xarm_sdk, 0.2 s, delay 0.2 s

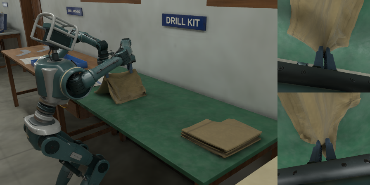R 554 -5 960, 11 1 -99, 1 100 1, 11. L 359 -5 968, 8 0 -100, -1 -100 0, 5. Base. Camera -539 -1602 1519, 55 76 -35, 80 -60 -4
right.set_servo_cartesian([554.3, -4.6, 960.4, 179.3, 6.5, 179.6])
right.set_gripper_position(88)
left.set_servo_cartesian([359.1, -4.6, 967.7, -179.8, -4.6, -0.4])
left.set_gripper_position(40)
base.move(0.0, 0.0, 0.0)

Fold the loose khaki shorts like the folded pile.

right.set_servo_cartesian([554.4, -4.4, 973.7, 179.0, 7.4, 180.1])
right.set_gripper_position(48)
left.set_servo_cartesian([358.9, -5.2, 981.3, -179.8, -4.6, -0.4])
left.set_gripper_position(0)
base.move(0.0, -0.2, 0.0)
